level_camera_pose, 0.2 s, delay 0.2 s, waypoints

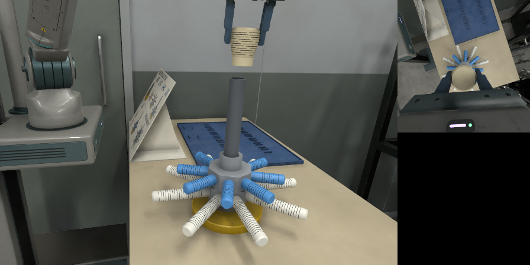R 89 -9 552, -1 94 35, 100 1 0, 55. Base. Camera 391, 1 33 94, 100 -4 0
R522498388499594535600501500055 B500500500

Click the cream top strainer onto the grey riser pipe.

R522500388499594535600501500045 B500500501
